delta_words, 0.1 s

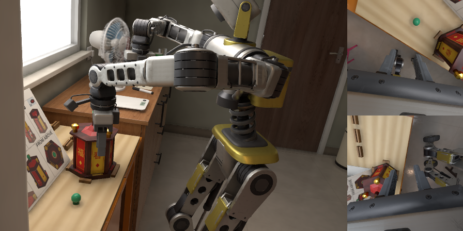R -98 350 1245, 0 100 0, 95 0 31, 38. L -153 434 836, 1 100 0, -27 0 96, 41. Base. Camera 1373, 4 35 94, 99 -12 0

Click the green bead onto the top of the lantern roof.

R right 0 L left 29 down 42 away 5 tipaway 0 B500500500
